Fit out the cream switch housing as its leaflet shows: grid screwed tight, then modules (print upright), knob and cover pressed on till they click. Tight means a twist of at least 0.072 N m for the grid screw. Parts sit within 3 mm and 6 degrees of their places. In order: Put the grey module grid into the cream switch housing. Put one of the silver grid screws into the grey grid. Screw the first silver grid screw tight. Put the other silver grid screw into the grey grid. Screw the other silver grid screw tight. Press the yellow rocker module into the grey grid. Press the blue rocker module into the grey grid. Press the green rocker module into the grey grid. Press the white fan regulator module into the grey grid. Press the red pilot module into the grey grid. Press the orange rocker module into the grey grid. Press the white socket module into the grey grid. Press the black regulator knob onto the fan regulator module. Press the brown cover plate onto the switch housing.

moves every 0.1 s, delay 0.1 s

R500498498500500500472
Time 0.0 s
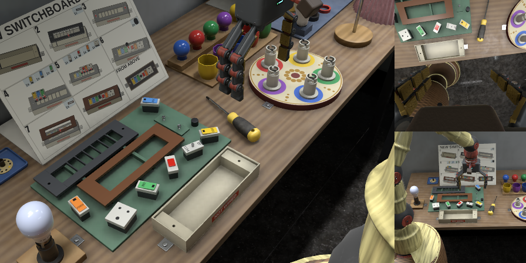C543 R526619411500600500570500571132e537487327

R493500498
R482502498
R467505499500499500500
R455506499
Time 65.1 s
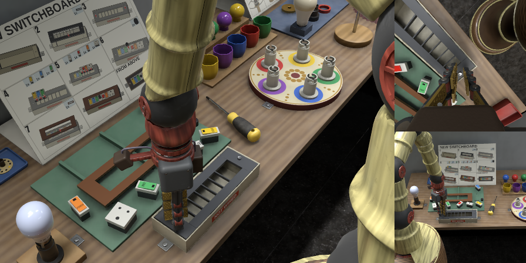C543 R488673377499600500529500404014e511508341

R499499502500438500500
R498498501500438500500
R498498500500438500500
R497498500500438500500
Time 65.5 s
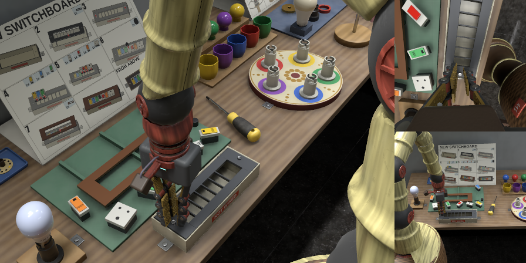C543 R487673378500600500592500461014e511508342

R497499499500438501500
R497499499500438501500
R498499498500438500500
R499498497500438500500
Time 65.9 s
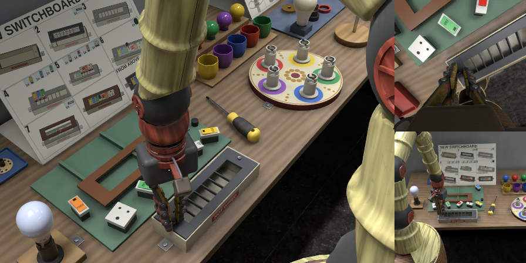C543 R486673378500600500588500547014e510509342

R499498496500438500500
R500498496500438500500
R500499496500438500500
R501499497500438501500
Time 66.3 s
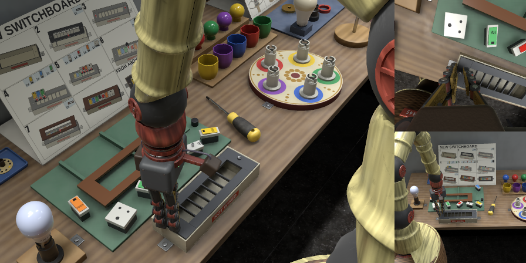C543 R485673377500600500519500598014e509508341

R502499497500438501500
R503498497500438500500
R503498497501438500500
R503499498500438500500
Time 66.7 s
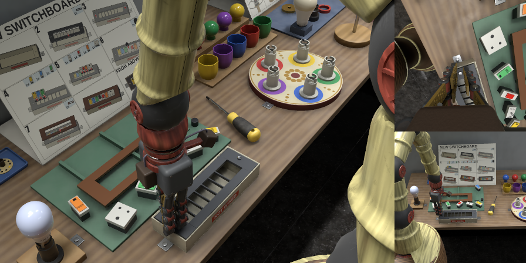C543 R486673376500600501436499577014e510508340

R504499498500440500500
R504499499500450500500
R503499499500463501500
R502499499500476500500
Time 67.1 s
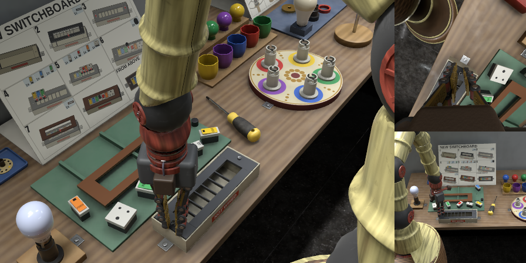C543 R487673375499600501400499506014e510508340

R502499500500485500493
R501499500500490500500
R501498500500492500500
R501498499500495500500
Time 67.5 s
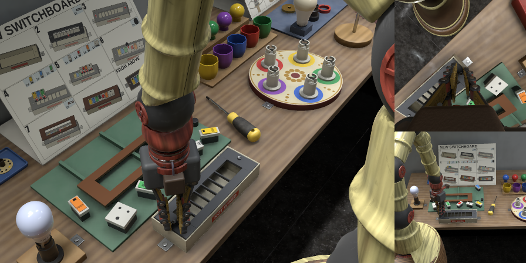C543 R487673375499600501402499480015e510508340

hold
hold
hold
R502499499500500500497
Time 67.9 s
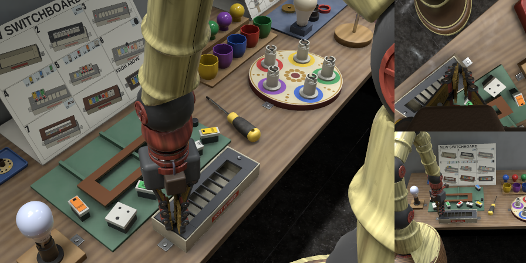C543 R487673375499600501403499475008e510508340

hold
hold
R500499499500523500500
R499499499500547500500
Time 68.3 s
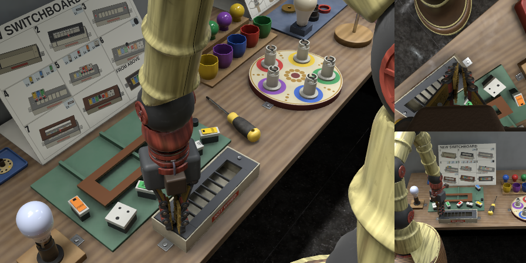C543 R487673375499600501403499475008e511508340

R498499499500558500500
R499499500499558500500
R499499501499558500500
R499499501500559500500
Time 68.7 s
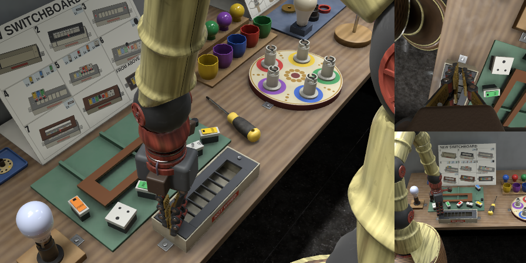C543 R486673375499600501411499545007e510508340

R499499501500559500500
R500499502500559501500
R500499502500558501500
R501499502500558500500
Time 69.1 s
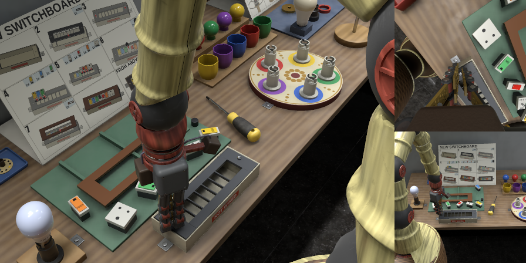C543 R485673376500600501474499597007e509508341

R501499502499559500500
R502499502500559501500
R503499502500559500500
R503499502500558500500
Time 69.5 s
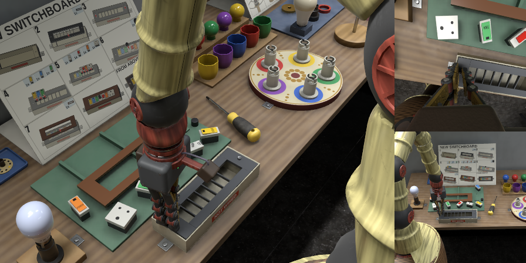C543 R485673377499600501554500584007e509508341

R503499501500558500500
R504499501500558500500
R504499500500558500500
R504499500500559500500
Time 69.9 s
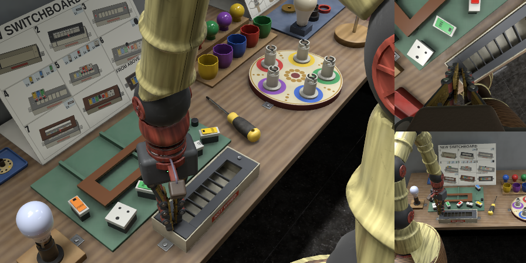C543 R486673378500600500599500517007e510508342

R504499499500559500500
R504499498500558500500
R504499498500558500500
R503499497500558500500
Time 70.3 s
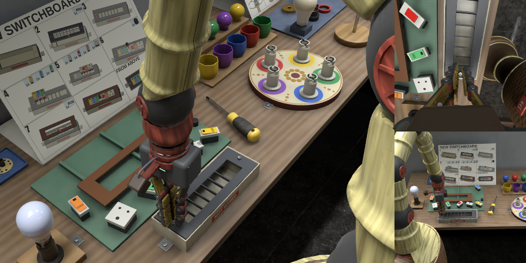C543 R487673378499600500579501438007e511508342

R503499497500558500500
R502499497500558500500
R502499497500558500500
R501499497500557500500
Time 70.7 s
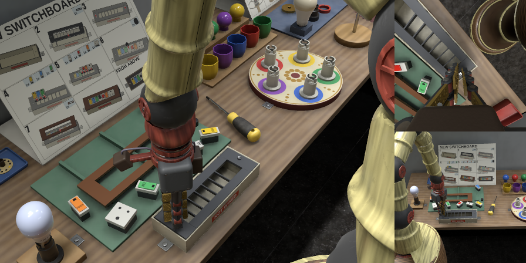C543 R488673377499600500508501400007e511508341

R501499497500550500500
R501498498500540500507
R501498498499524500500
hold
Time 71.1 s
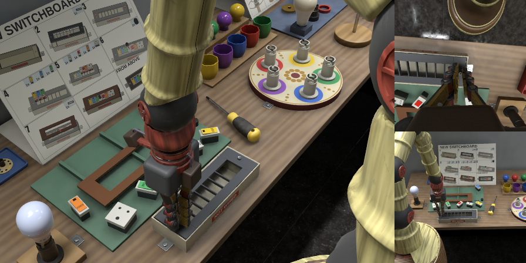C543 R488673376499600501441500419007e511508341

hold
hold
hold
R500498500500496500500
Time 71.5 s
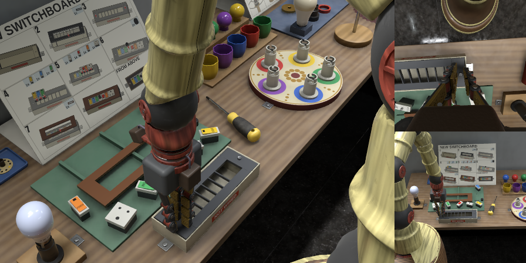C543 R488673375499600500434500424015e511508341

R501499501501476500500
R502499502501453500500
R502499502500440500500
R501499503500438500500
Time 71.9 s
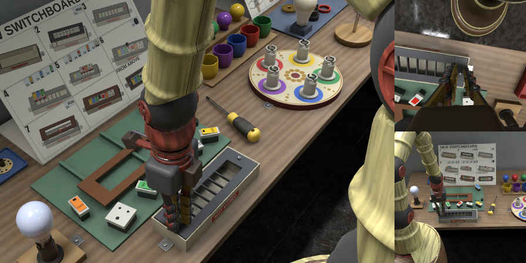C543 R488673376499600501462500407015e511508341

R500499503500438500500
R500499503500438500500
R499498503500438500500
R499498502501438500500
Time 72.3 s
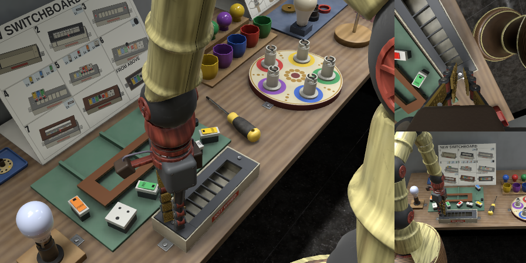C543 R488673377499600500548500412015e511508342

R498498501501438500500
R497499500500438500500
R497499500500438500500
R497499500500438500500
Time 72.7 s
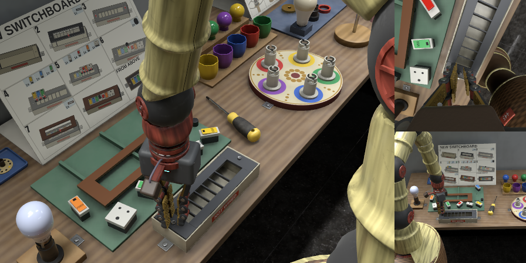C543 R487673378500600501598501482015e510508342

R498498498500438500500
R498498497500438500500
R499498497500438500500
R499499497500438500500
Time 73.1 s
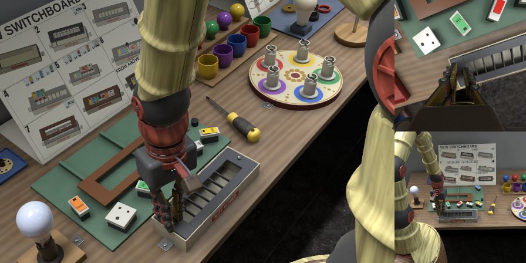C543 R486673378500600500577500564015e510509341

R500499497500439500500
R500499496501439500500
R501498496501438500500
R502498496500438500500
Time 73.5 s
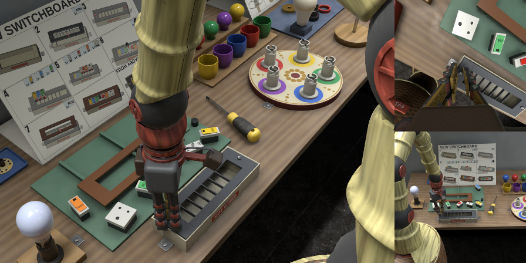C543 R485673377500600501499499600015e509508341

R502498497500438500500
R503499497500438500500
R504499498500438500500
R504499498500440500500
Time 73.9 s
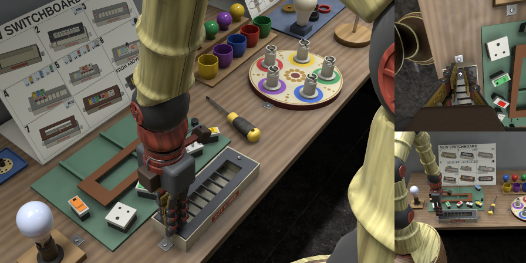C543 R486673375500600501422499563015e510508340

R503499499500450500500
R503499499500462500500
R502499500500476500500
R502499500500485500493
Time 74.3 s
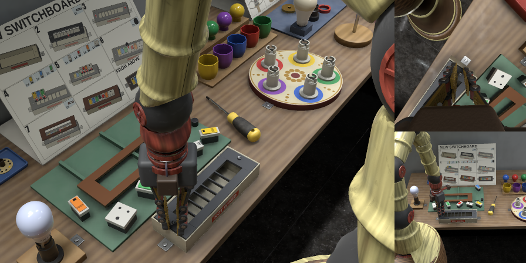C543 R487673375499600501400499496015e510508340

R502499499500490500500
R502499499500492500500
R501498499500495500500
hold
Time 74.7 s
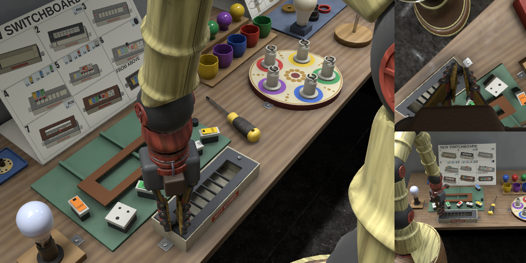C543 R487673375500600501402500478014e510508340

hold
R501498500500500500497
hold
hold
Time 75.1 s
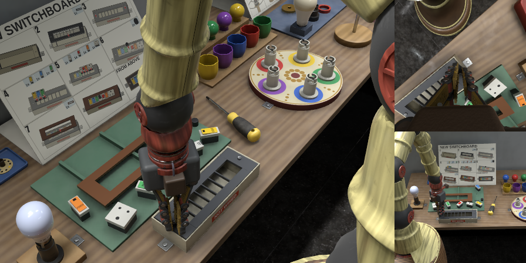C543 R487673375500600500403500476008e510508340

R500498500500523500500
R498498500500546500500
R498498500501558500500
R498498501501559500500
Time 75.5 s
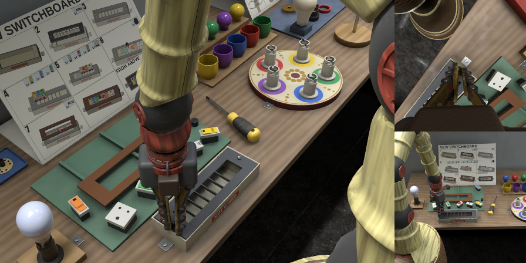C543 R486673375500600500400500507007e510508340

R498498501500558501500
R499498502500558501500
R499498502500558500500
R500498503500558500500
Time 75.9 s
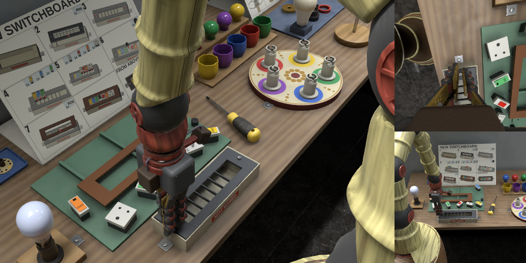C543 R485673375499600501438499578007e509508340

R501498503500558500500
R501498503500558500500
R502498503500559500500
R503498502500559500500
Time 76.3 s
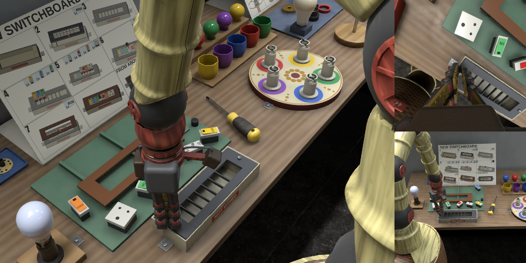C543 R485673377500600500515500599007e509509341

R503498502500558500500
R504499502500558500500
R504498501500558500500
R504498500500558500500
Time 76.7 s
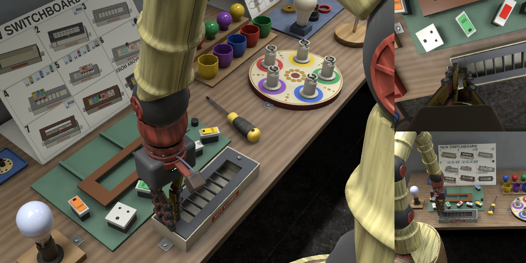C543 R486673378500600500584500555007e510509342

R504498500500558500500
R504499499500558500500
R504498498500558500500
R504498498500558499500
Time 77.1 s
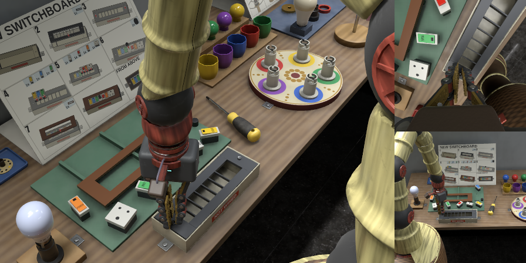C543 R487673378499600500597501475007e510509342

R503498497500558500500
R503499497500558500500
R502498497500558500500
R501498496499558500500
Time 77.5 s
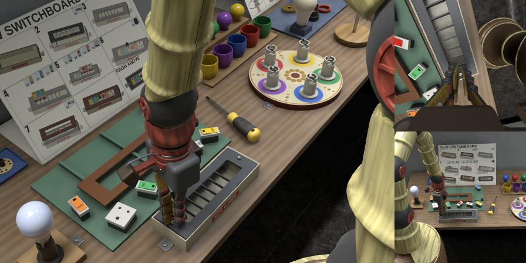C543 R488673377499600501547501412007e511508342

R501498496500558500500
R500498497500557500500
R500498497500550500500
R500498498500540501507
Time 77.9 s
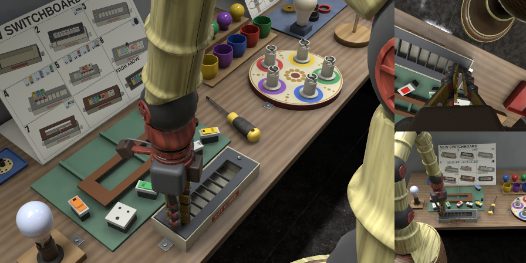C543 R488673376499600501468501405007e511508341

R500498499500523501500
hold
R501498500500501500500
hold
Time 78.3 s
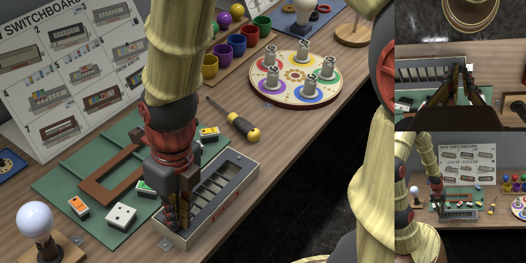C543 R488673376499600501435500424010e511508341

hold
R501498499500496500500
R501498500500475500500
R501499502500453500500
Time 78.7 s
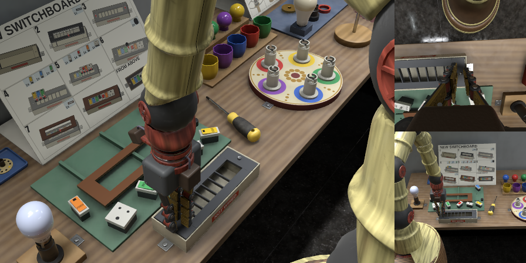C543 R488673376499600501437500423015e511508341

R501499503500441500500
R501499503500439500500
R501498503500438500500
R500498502500438500500
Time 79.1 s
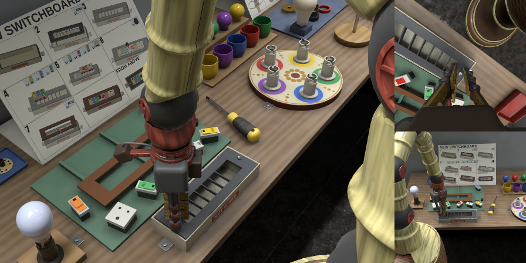C543 R488673377499600500506500400015e511508342

R499498502500438500500
R498499502500438500500
R498499502501438500500
R498499501501438500500
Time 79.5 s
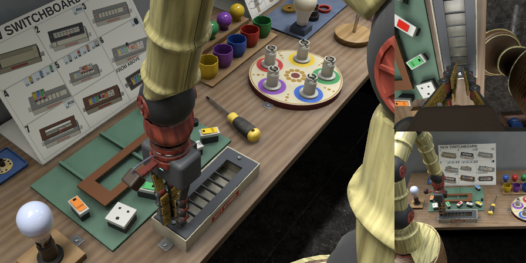C543 R488673378500600500581500442015e511508342

R498498499500438500500
R497498499500438500500
R497499499500438500500
R498499498500438500500
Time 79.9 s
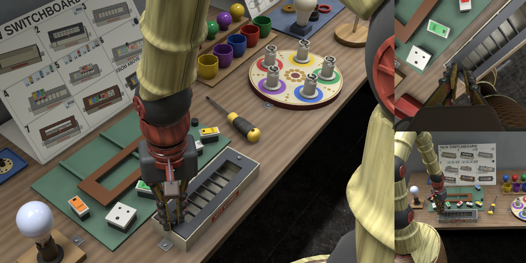C543 R486673378500600500597500526015e510509342

R499499497500438500500
R499498496500438500500
R500498496500438500500
R500498496500438500500
